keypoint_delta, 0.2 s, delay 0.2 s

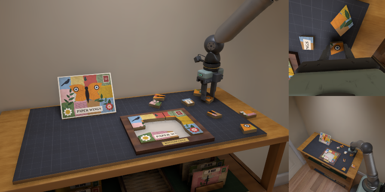R 280 414 964, 1 100 0, 83 -1 56, 44. Base. Camera 449, 1 40 92, 100 -1 0

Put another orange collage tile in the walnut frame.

R490472491505499501494499500
